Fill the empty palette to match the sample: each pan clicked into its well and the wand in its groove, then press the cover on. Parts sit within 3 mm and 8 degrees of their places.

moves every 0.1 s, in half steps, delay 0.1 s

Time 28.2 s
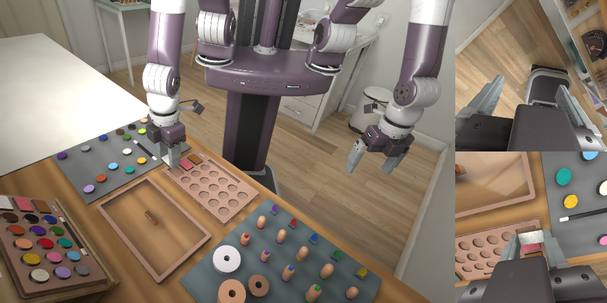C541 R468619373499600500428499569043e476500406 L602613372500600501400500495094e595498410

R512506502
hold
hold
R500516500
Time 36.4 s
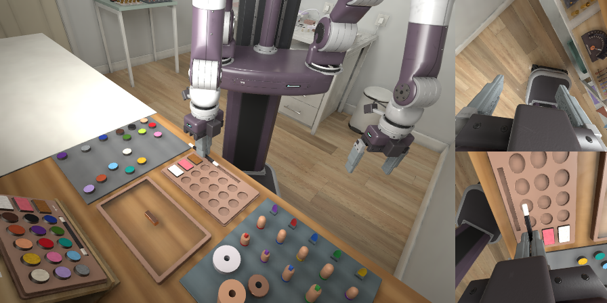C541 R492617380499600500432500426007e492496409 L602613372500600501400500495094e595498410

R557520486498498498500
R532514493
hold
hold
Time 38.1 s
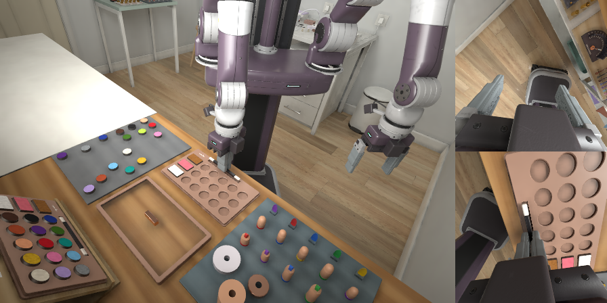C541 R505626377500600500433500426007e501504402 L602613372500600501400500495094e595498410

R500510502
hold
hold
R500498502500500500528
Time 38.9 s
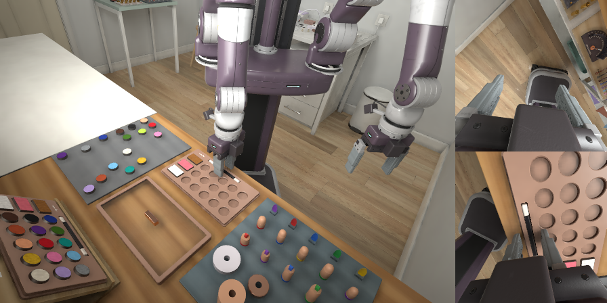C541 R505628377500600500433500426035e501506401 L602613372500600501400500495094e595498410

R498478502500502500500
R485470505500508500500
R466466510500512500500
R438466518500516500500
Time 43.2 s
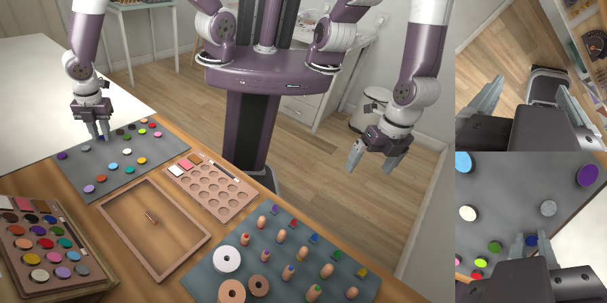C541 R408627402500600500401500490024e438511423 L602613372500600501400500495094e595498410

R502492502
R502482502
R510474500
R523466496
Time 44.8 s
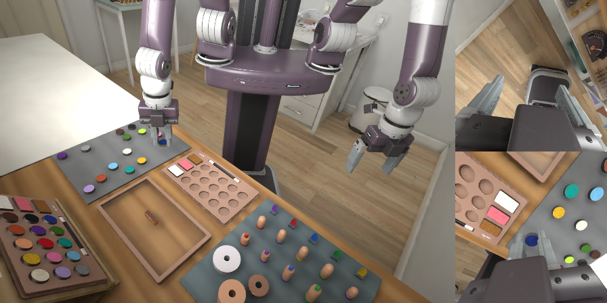C541 R462615386499600500401499490024e472495414 L602613372500600501400500495094e595498410

R605508472
R603512471500500498500
R592514474
R573518480
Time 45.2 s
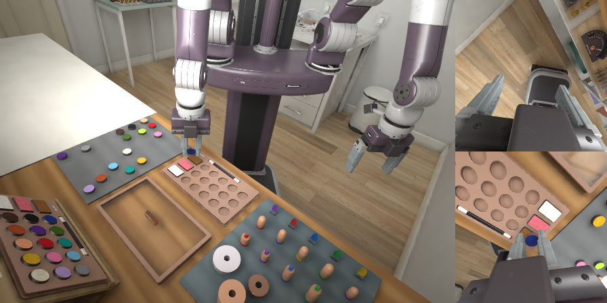C541 R484618380499600501401499490024e485496409 L602613372500600501400500495094e595498410

R544516490498500498500
R519508495
hold
hold
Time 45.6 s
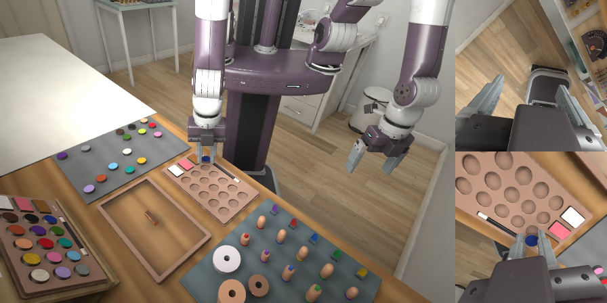C541 R492620378500600500401500490024e492499406 L602613372500600501400500495094e595498410

R500500502
R500510500
R500528500
R500534500
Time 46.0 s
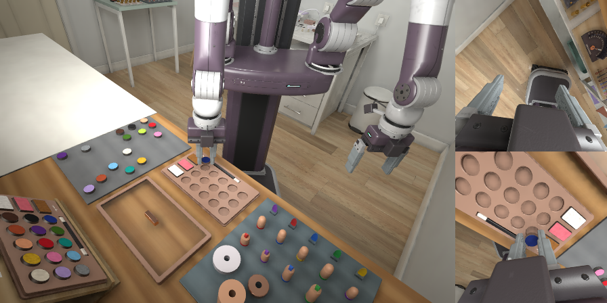C541 R492622378500600500401500490024e491500406 L602613372500600501400500495094e595498410

R500526500
R500518502
R500514502
R500510502
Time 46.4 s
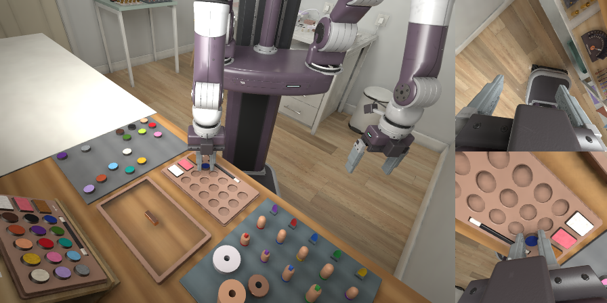C541 R492627377500600500401500490024e491504402 L602613372500600501400500495094e595498410

hold
hold
R502502500500500500514
R502498500498500500508
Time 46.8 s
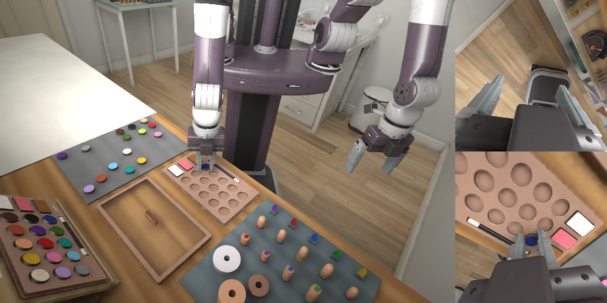C541 R492628378500600500400500490024e491505402 L602613372500600501400500495094e595498410

hold
R500496502
R500488502500500500500
R502482502
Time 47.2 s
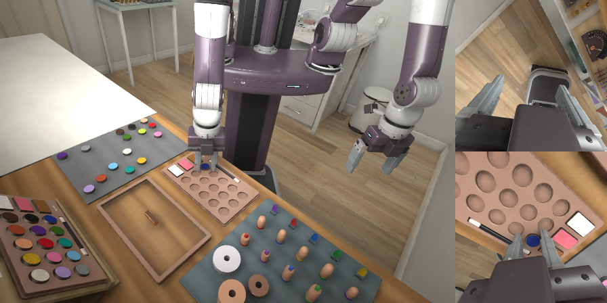C541 R492627377500600500400500490032e492505402 L602613372500600501400500495094e595498410

R515486507
R527496511
R523504510
R510508504
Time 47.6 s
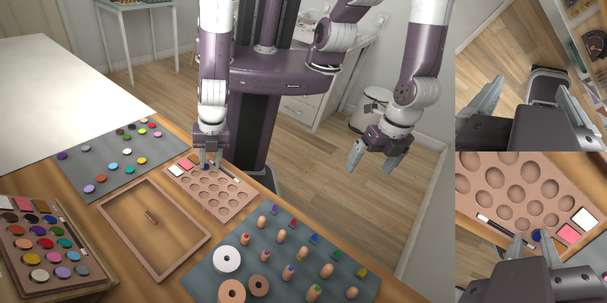C541 R495626379500600500400500490032e494503403 L602613372500600501400500495094e595498410

R502510502
R500512502
hold
R500502502
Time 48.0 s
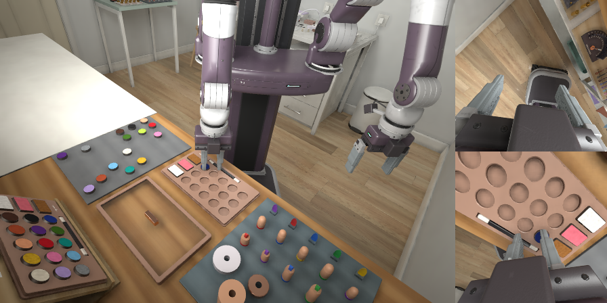C541 R496628379500600500400500490032e495505402 L602613372500600501400500495094e595498410

R500490502
R498478502
R486466508500504500500
R473462517500508500500
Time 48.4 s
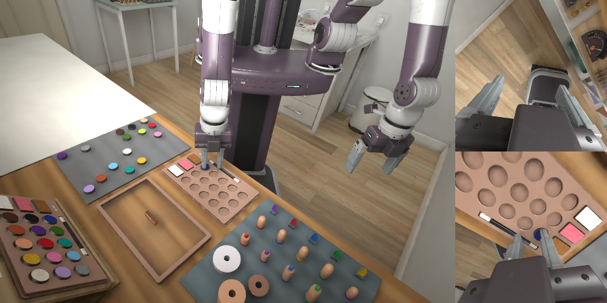C541 R496625379500600500400500490032e495503404 L602614372500600501400500495094e595498410

R448466531500512500500
R428472542500512500500
R416476550500514500500
R414478552500514500500
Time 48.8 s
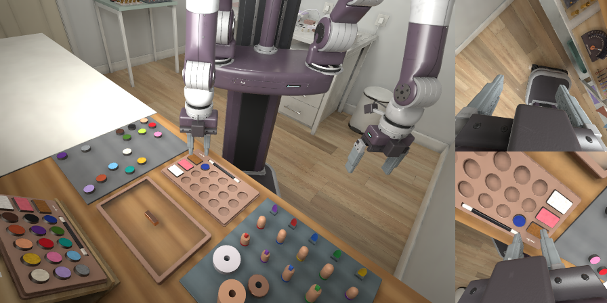C541 R484618386500600499400500498032e488497410 L602613372500600501400500495094e595498410

R412482551502514500500
R412486551502514500500
R412492551502514502500
R412494551502514502500
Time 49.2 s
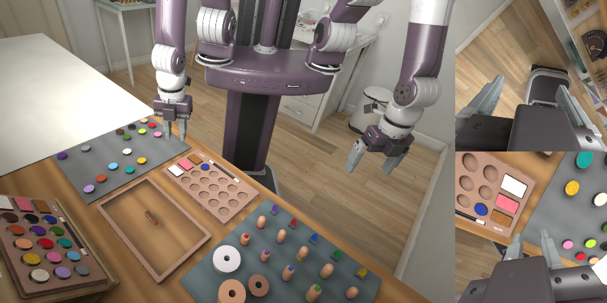C541 R466615396501600499400501509032e476493418 L602613372500600501400500495094e595498410

R412498551502514502500
R412500551500514502500
R412504551500514502500
R412506551502514502500
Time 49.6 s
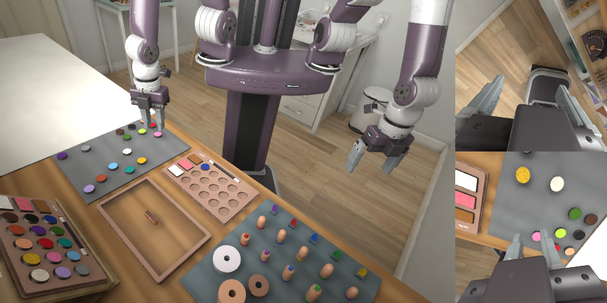C541 R448615406501600499402501518032e464492425 L602613372500600501400500495094e595498410

R412510551502514502500
R414512550502514502500
R428518542502514502500
R450520530502510502500
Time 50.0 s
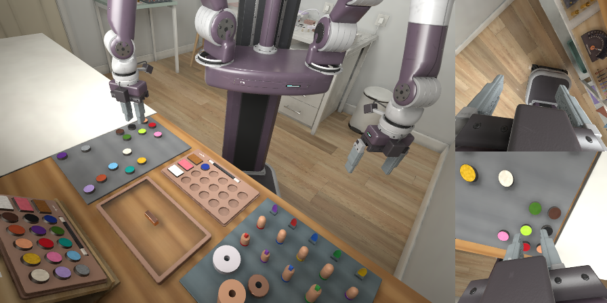C541 R430617416501600499404501528032e452495431 L602613372500600501400500495094e595498410

R475512516502506502500
hold
R499498504
hold
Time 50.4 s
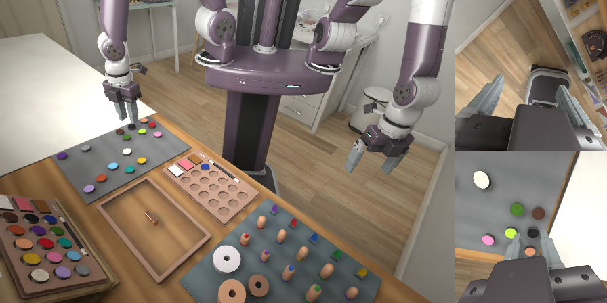C541 R425620419501600500405501532032e447498433 L602613372500600501400500495094e595498410

R500502502500500502503
R500520502
R499536506
R499536506
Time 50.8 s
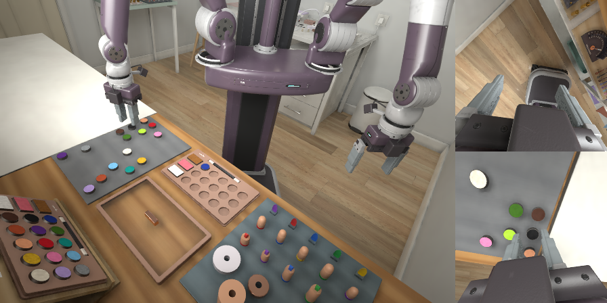C541 R425623419500600500405500532035e446499432 L602613372500600501400500495094e595498410

R502524502
R502512502
R502502502
hold
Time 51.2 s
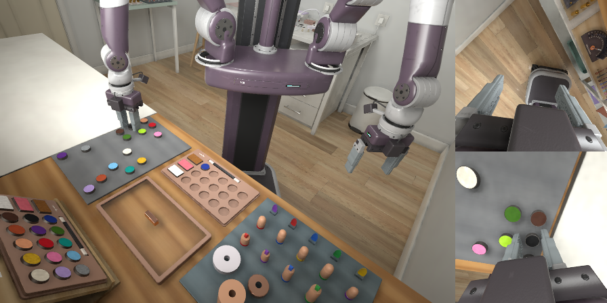C541 R424628420500600500405500532035e443504431 L602613372500600501400500495094e595498410

hold
R500498502500500500465
hold
hold
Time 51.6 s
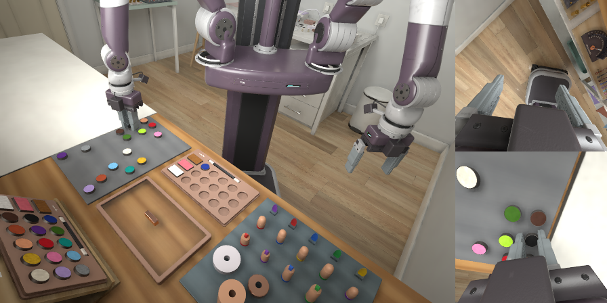C541 R424627420500600500405500532024e443504431 L602613372500600501400500495094e595498410

R502498500
R502496500
R502488502
R504478501500498500500
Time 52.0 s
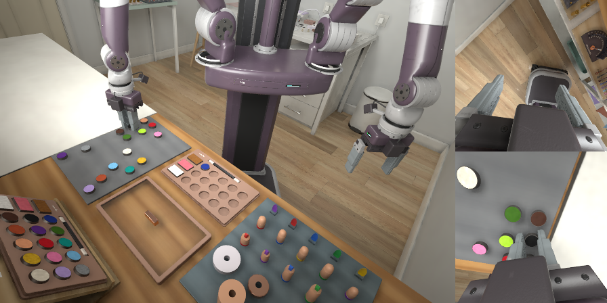C541 R425627420500600500405500532024e443504431 L602613372500600501400500495094e595498410

R514468492500494500500
R528464481500490500500
R551466462500486500500
R571470443500482500500
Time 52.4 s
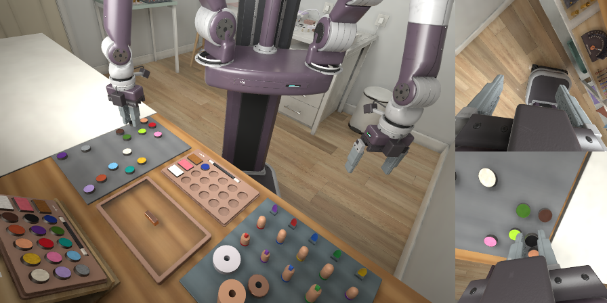C541 R428621417499600500404499527024e448499431 L602613372500600501400500495094e595498410

R585476434500482498500
R587482432498482498500
R589486432498482498500
R587488432498482498500
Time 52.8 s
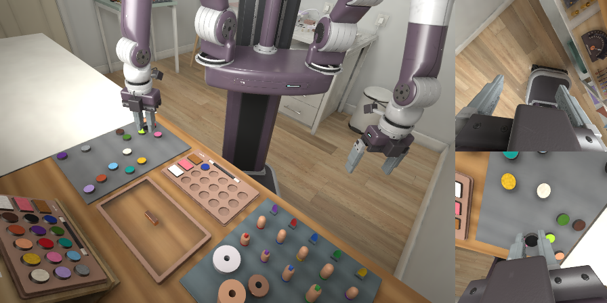C541 R445617403499600501401499514024e460495424 L602613372500600501400500495094e595498410

R589492430498482498500
R587498432498482498500
R589504432498480498500
R587506432498482498500
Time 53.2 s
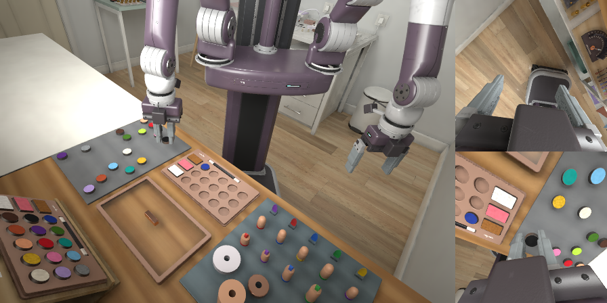C541 R463615389498600501400498501024e473494416 L602613372500600501400500495094e595498410

R587510430498482498500
R585514432498482498500
R571518445498484498500
R549520462498486498500
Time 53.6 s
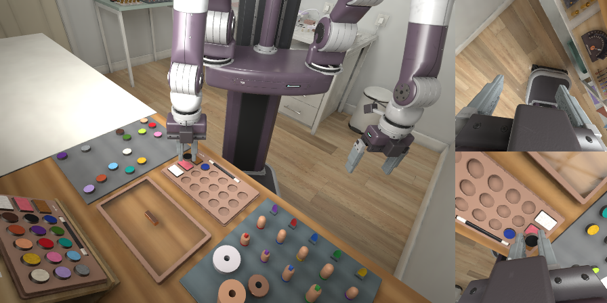C541 R481618375498600501401499488024e484498407 L602613372500600501400500495094e595498410

R526514480
hold
R502498500498500498500
R500498502
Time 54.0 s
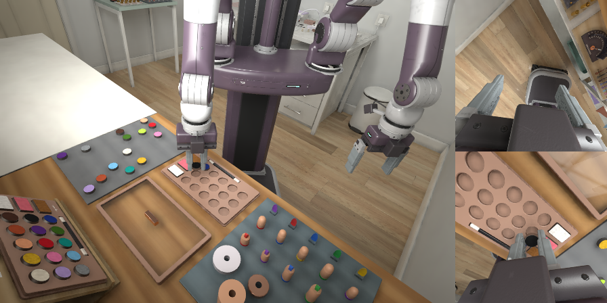C541 R486621371500600500401500484024e488502403 L602613372500600501400500495094e595498410

hold
R500502502
R500516502
R500532502
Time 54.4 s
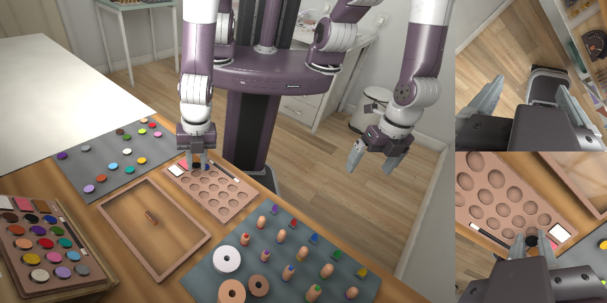C541 R486621371500600500401500484024e488502403 L602613372500600501400500495094e595498410

R500532500
R500522502
R500516502
R500512502
